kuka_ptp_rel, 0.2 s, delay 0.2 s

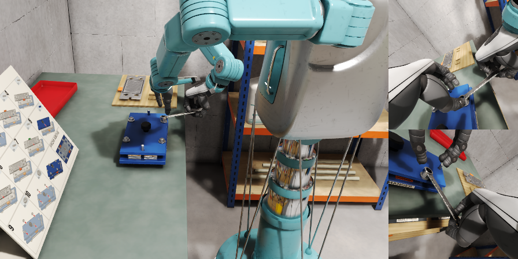R joints 67 17 -111 117 34 -112 148, 328 -98 44, 0 0 -100, 75 -66 0, 0, tips 17 40 106, 19 50 107, 7 45 63. L joints 100 15 -134 94 3 4 101, 427 -39 110, -11 -22 -97, -35 92 -17, 30, tips 15 -24 124, 24 -69 125, 7 -69 125. Torso joints 375. Base. Camera 399 1045 635, -5 -87 -49, -100 3 5

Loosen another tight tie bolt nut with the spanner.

R: GRIP(0.1)
L: PTP_REL {A1 -1.85, A2 -0.13, A3 3.47, A4 -0.82, A5 -0.49, A6 -4.62, A7 -1.11}
